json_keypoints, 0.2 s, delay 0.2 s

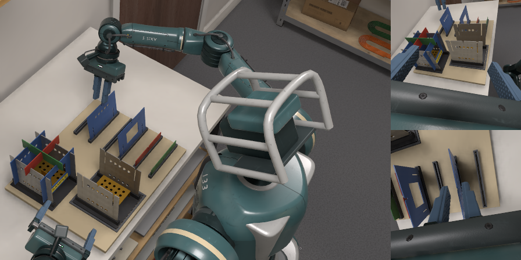R 574 -156 151, -11 36 -93, 99 0 -12, 20. L 342 269 271, 34 -86 -38, -90 -17 -41, 110. Base. Camera -100 738 1416, 23 -59 -78, -85 -51 13
{"right": {"points": [586.6, -199.6, 261.6, 553.9, -155.8, 152.9, 593.5, -155.9, 148.2]}, "left": {"points": [301.5, 372.8, 316.3, 283.8, 258.2, 244.3, 400.3, 280.6, 297.5]}, "base": [0.0, 0.0, 0.000]}

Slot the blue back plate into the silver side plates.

{"right": {"points": [585.8, -200.0, 256.7, 553.5, -156.4, 147.8, 593.0, -156.6, 143.3]}, "left": {"points": [301.4, 372.7, 316.4, 283.7, 258.1, 244.4, 400.2, 280.5, 297.6]}, "base": [0.1, 0.0, 0.000]}
